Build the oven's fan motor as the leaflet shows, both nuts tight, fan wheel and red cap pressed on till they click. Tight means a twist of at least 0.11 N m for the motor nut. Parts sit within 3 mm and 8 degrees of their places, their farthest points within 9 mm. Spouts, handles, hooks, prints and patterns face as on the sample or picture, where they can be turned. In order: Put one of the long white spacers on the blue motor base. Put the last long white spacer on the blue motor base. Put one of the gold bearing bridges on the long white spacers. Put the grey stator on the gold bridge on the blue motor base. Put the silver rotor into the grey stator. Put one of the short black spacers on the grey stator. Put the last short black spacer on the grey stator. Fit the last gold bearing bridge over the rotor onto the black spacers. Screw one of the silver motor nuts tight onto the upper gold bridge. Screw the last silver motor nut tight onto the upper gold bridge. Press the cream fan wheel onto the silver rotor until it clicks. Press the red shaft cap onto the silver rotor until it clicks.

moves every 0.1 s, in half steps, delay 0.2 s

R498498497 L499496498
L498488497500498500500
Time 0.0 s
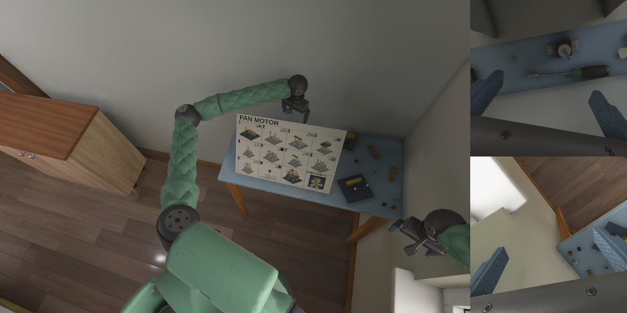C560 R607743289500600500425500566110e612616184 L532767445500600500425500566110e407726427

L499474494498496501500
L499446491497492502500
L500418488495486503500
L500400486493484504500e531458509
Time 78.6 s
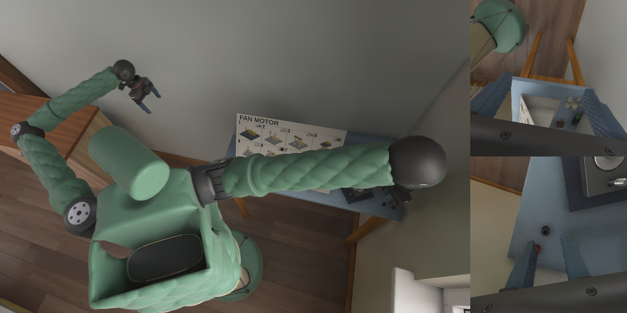C560 R627808346497600500475500597031e576643314 L363731456519598493536500593090e241697402

R499510498
hold
R499496496
R497496497502500499500
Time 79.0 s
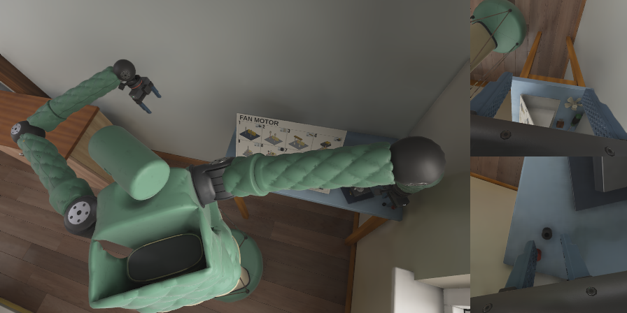C560 R629815346499600500476500597031e579647316 L363732456519598493536500593090e242697402

hold
hold
R497508497
R497520497
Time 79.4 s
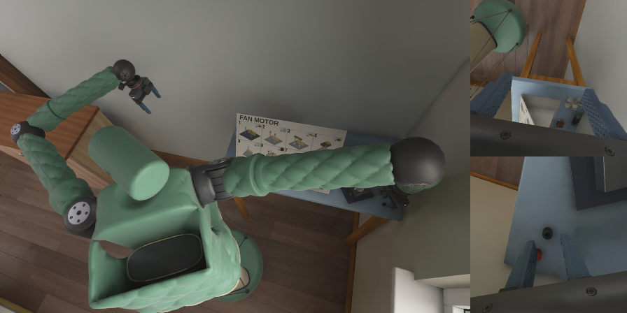C560 R629815346500600500476500597031e579647316 L363731456519598493536500593090e241697402

R499530496
R499534496e518530527
R497528497e515526527
R497518497e511520519
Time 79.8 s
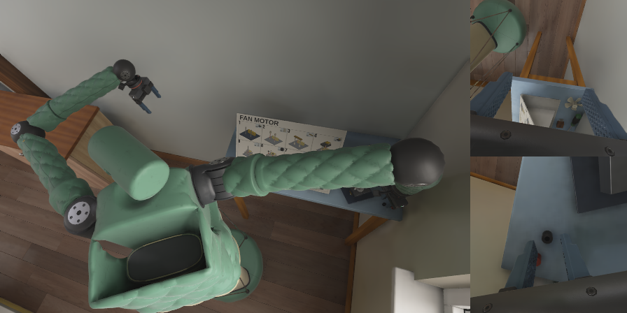C560 R629819346500600500476500597031e580650316 L363731456519598493536500593090e242697402

Re508516512
hold
hold
R499496498500500500480
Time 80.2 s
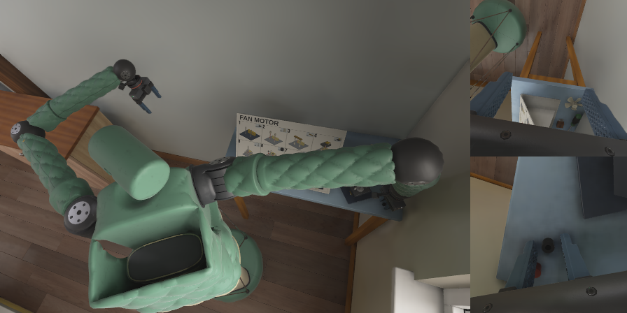C560 R629824346500600500476500597031e582654319 L363731456519598493536500593090e241697402

hold
hold
hold
hold
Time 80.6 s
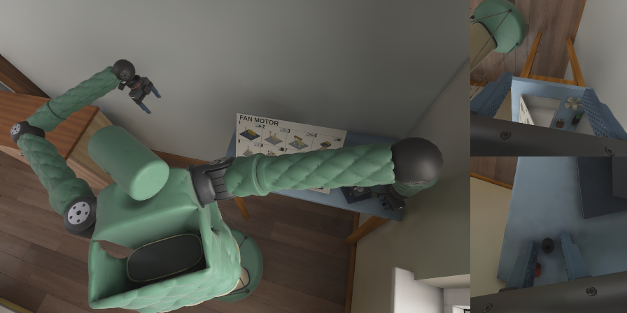C560 R629823346500600500476500597025e582654319 L363731456519598493536500593090e241697402

hold
R497484497
R496468498
R485444507
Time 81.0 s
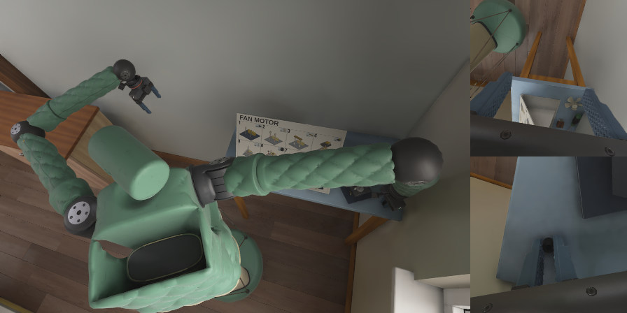C560 R629823346500600500476500597014e582654319 L363731456519598493536500593090e242697402

R473424520
R459418535
R447426545
R442434549
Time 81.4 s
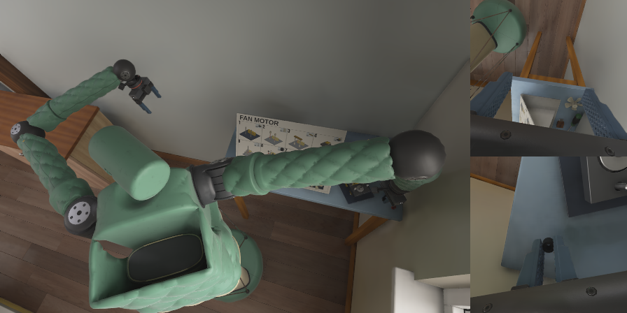C560 R625811349500600500476500597014e578644319 L363731456519598493536500593090e241697402

R446436548
R454448539
R463460531
R473486520
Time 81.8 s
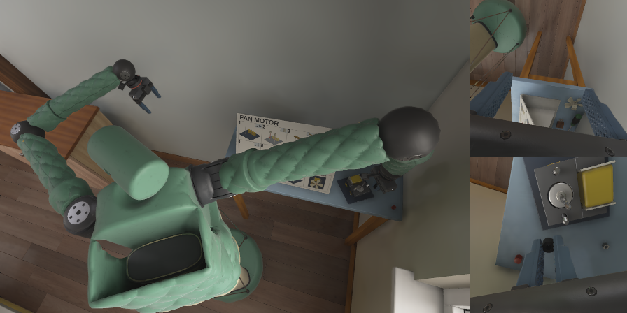C560 R614797359500600500476500597014e571630324 L363732456519598493536500593090e242697402

R482506513
R490518503
R497518500e512514529
Re508510525
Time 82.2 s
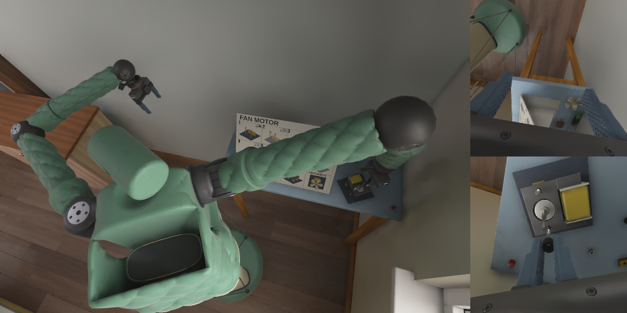C560 R609796364500600500476500597014e569626328 L363731456519598493536500593090e242697402

hold
R497496497
hold
hold
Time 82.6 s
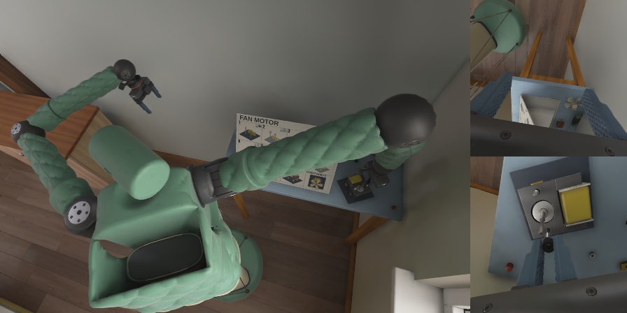C560 R609798364500600500476500597014e570627331 L363732456519598493536500593090e242697402

hold
hold
R500502497
R499504496
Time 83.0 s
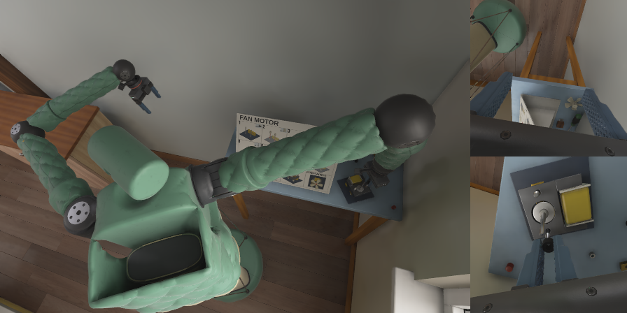C560 R609798364500600500476500597014e570628331 L363731456519598493536500593090e242697402

R499506496
R499506496
R499508496
R497508497
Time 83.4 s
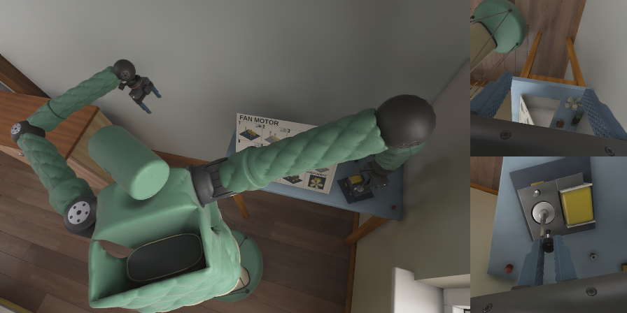C560 R609800364500600500476500597014e570628331 L363731456519598493536500593090e242697402

R499508498
R499508498
R500508497
R499508496
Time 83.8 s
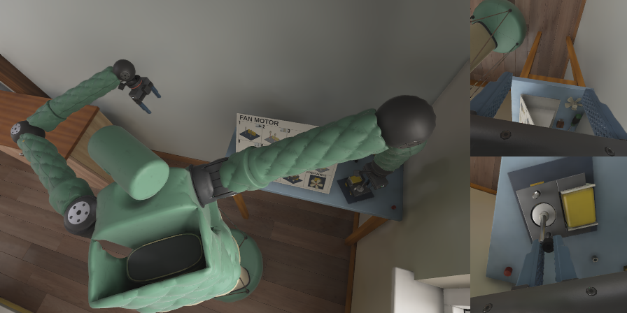C560 R609802364500600500476500597014e572630332 L363731456519598493536500593090e242697402

R497508497
R499506498
R499506498
R497508497
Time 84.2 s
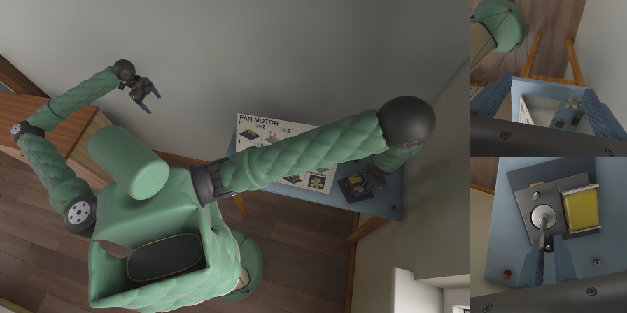C560 R609805364500600500476500597014e573632333 L363731456519598493536500593090e242697402

R497508497
R500508497
R500508497
R497508497
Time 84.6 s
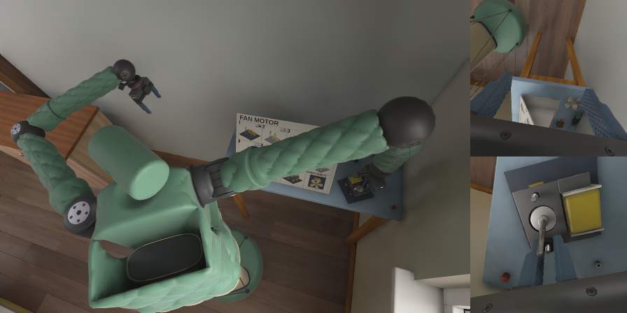C560 R609807364500600500476500597014e574634334 L363731456519598493536500593090e242697402

R497504497
R497502497500500500508
hold
hold
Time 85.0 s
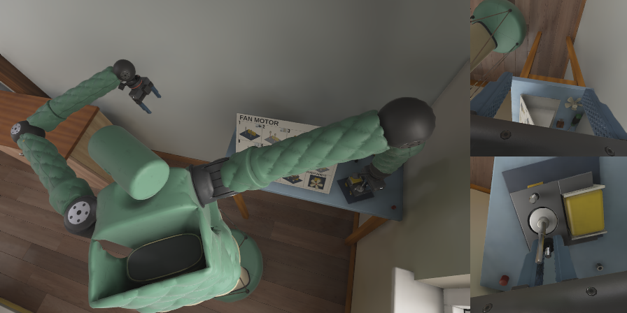C560 R609809364500600500476500597014e575635335 L363731456519598493536500593090e242697402

R500496497
R500496497
hold
hold
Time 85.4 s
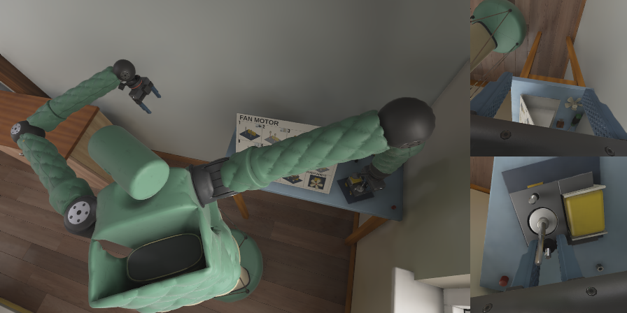C560 R609809364500600500476500597022e575636335 L363731456519598493536500593090e242697402

R497484497
R497466497
R499438496
R499416498
R499410498
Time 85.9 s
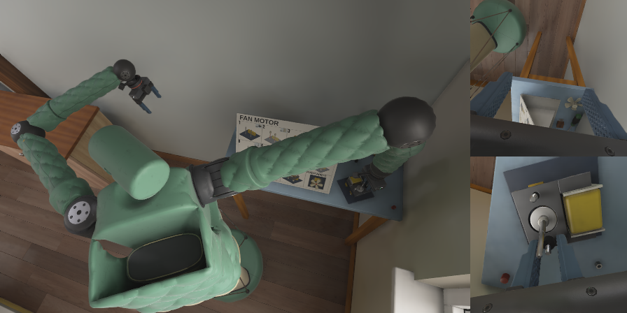C560 R609806364500600500476500597022e573633334 L363731456519598493536500593090e241697402

R497418500500500500509
R500440513e476468499
R502464530
R503500553
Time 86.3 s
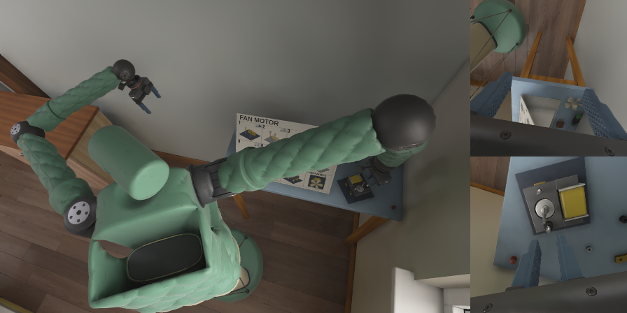C560 R608789364500600500476500597022e565621326 L363731456519598493536500593090e241697402

R502528571
R500544581
R500546587
R498546588
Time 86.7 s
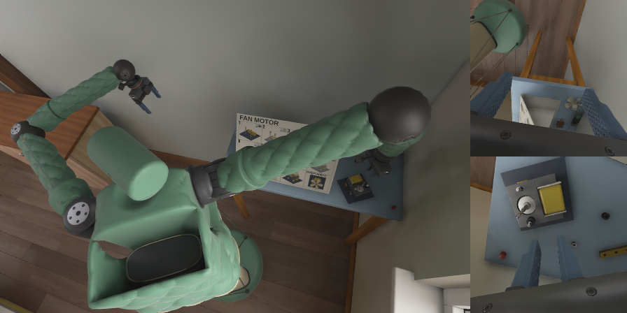C560 R609788374500600500476500597028e566622333 L363731456519598493536500593090e242697402

R499544585e527550585
R499546582e526554583
R501546572
R500548550
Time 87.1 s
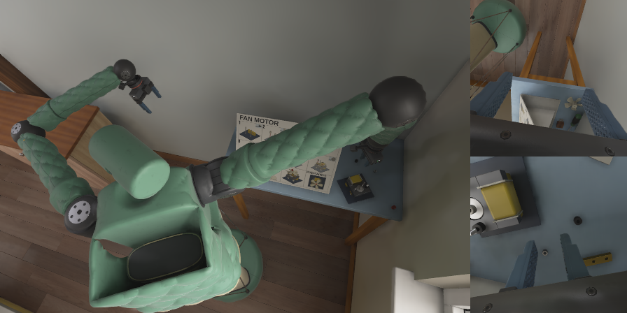C560 R610798393500600500476500597031e572631348 L363731456519598493536500593090e241697402

R499548527
R499538508
R499524498
hold
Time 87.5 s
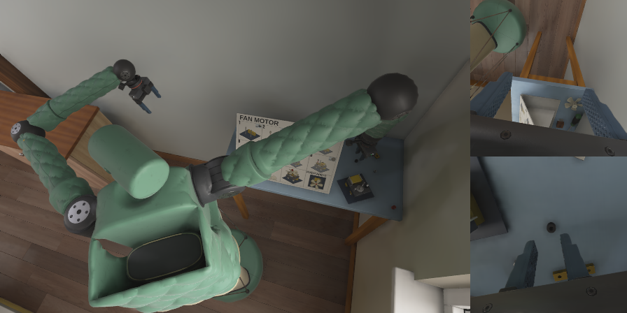C560 R610809405500600500476500597031e576641358 L363732456519598493536500593090e241697402

R497498497
hold
hold
R502510499
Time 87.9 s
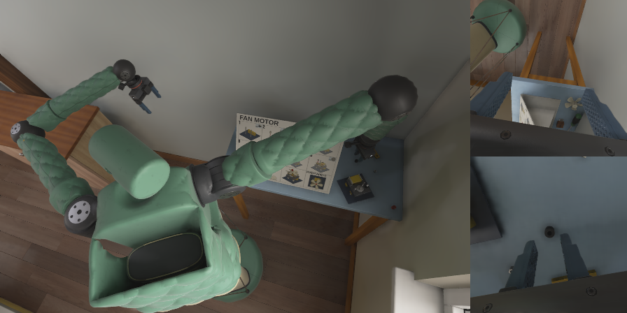C560 R610813405500600500476500597031e577643360 L363731456519598493536500593090e241697401

R502524499
R502538499
R500542500
R499532498
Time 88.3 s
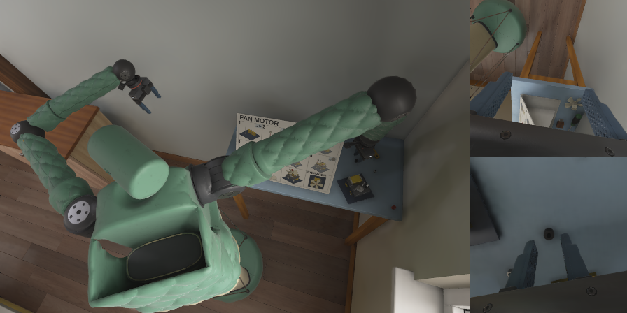C560 R610815406500600500476500597031e578646361 L363732456519598493536500593090e241697402

R497518497
R499506496
hold
hold
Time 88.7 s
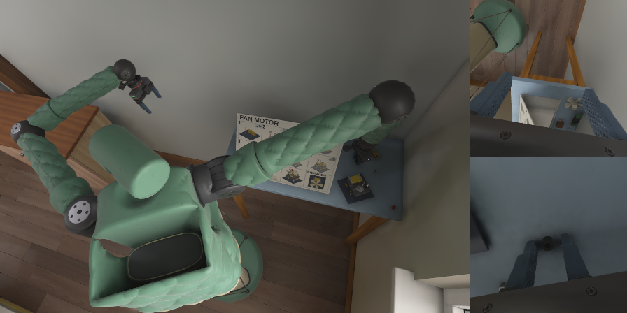C560 R610823406500600500476500597031e580652363 L363731456519598493536500593090e241697402

R499496498500502500480
hold
hold
hold
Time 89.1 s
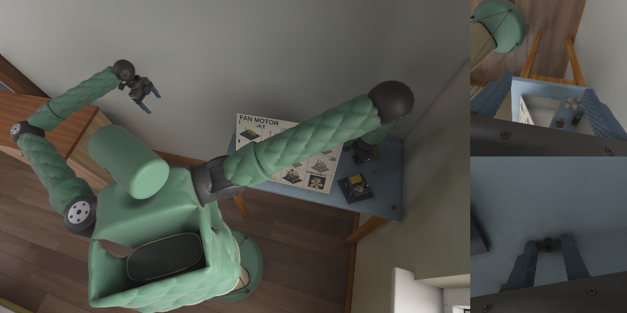C560 R610823406500600500477500597031e580652363 L363731456519598493536500593090e241697401

hold
hold
R499482496
R498464491
R498440476
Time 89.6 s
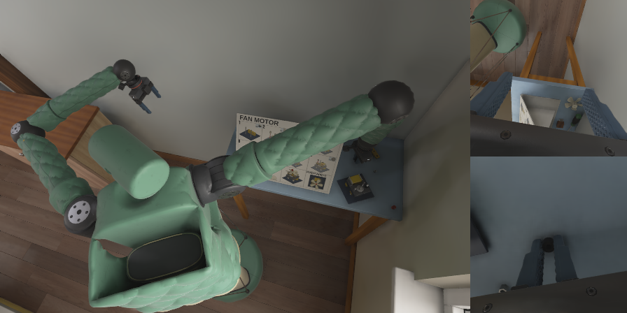C560 R610823406500600500477500597014e580652363 L363731456519598493536500593090e241697402

R494424455e478442471
R490424432
R487430414
R487434404
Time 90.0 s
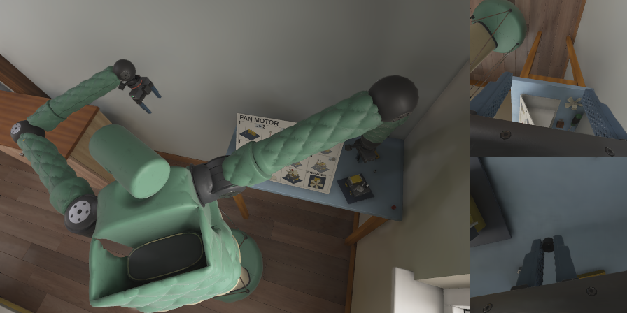C560 R610811400500600500477500597014e577643358 L363731456519598493536500593090e241697401

R487436407
R480436412
R474438417500498500500
R470446431
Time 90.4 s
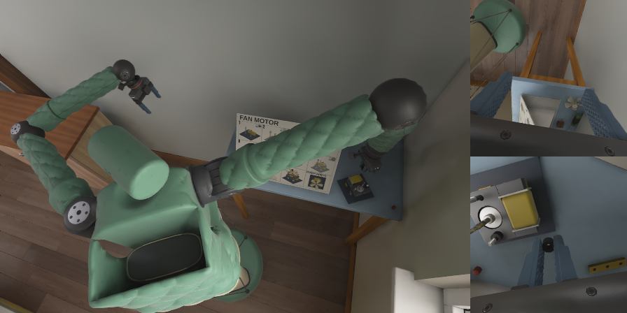C560 R607798381500600500477500597014e571630344 L363731456519598493536500593090e241697402

R470458446
R471466459e477470491
R473478465
R473498465
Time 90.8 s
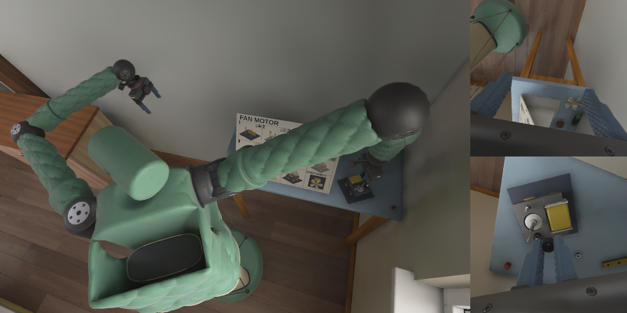C560 R601788368500600501476500597014e563619332 L363731456519598493536500593090e242697402

R473520468
R478542474
R487552485
R496546493
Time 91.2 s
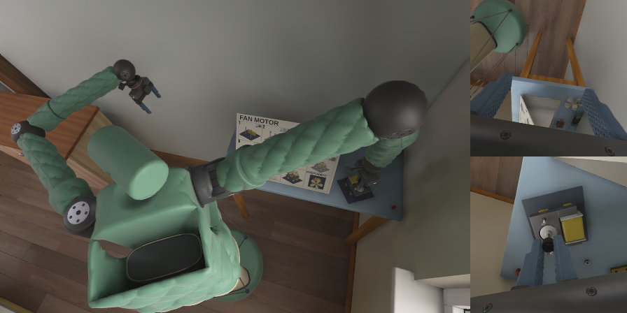C560 R595789362500600500476500597014e561616331 L363732456519598493536500593090e242697402

R499528496
R497510497
hold
hold
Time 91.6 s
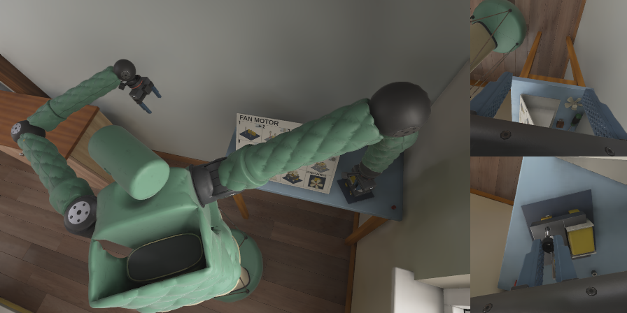C560 R595798361500600500476500597014e566622335 L363731456519598493536500593090e242697402

hold
hold
R500502497
R500504497
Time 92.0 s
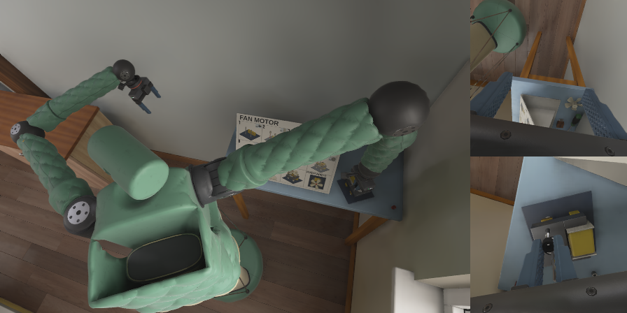C560 R594798360500600500476500597014e566622336 L363731456519598493536500593090e241697402

R499506498
R497506497
R497506497
R499508496
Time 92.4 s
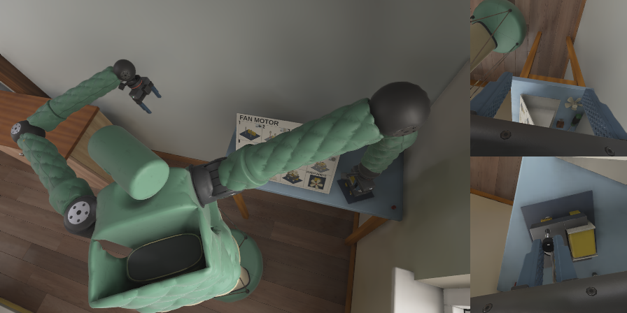C560 R595800361500600500476500597014e567624336 L363731456519598493536500593090e242697402

R499508496
R497508497
R499508498
R500508497
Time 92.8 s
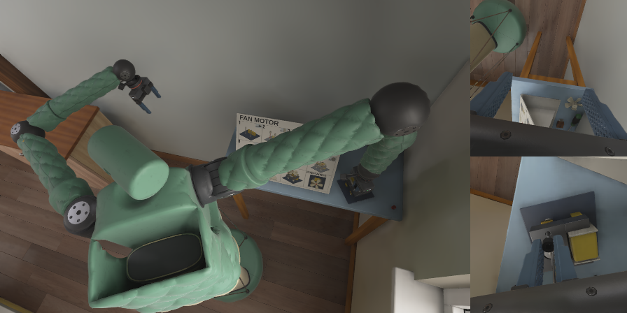C560 R594802360500600500476500597014e568625337 L363731456519598493536500593090e242697402

R500508497
R499506498
R499506498
R499508498
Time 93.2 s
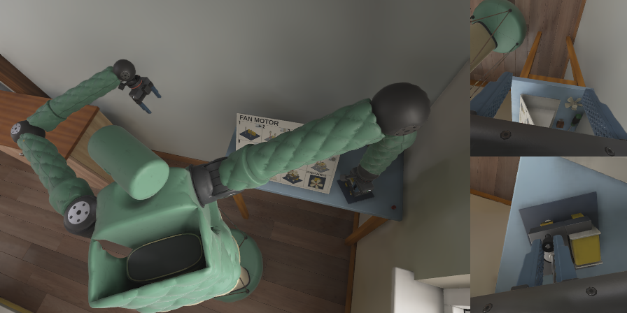C560 R595804360500600500476500597014e570627339 L363731456519598493536500593090e242697402

R499510498
R500508497
R500506497
R497508497
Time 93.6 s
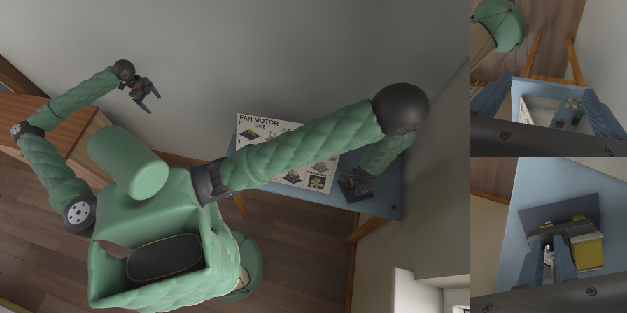C560 R595806360500600500476500597014e571629340 L363731456519598493536500593090e242697402

R497506497
R497504497500500500510
R500500497500500500508
hold
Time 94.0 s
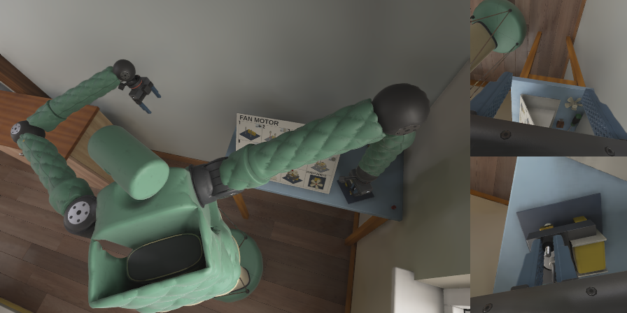C560 R595808360500600500476500597014e572631341 L363731456519598493536500593090e242697402

hold
hold
hold
R497484497
R497466497
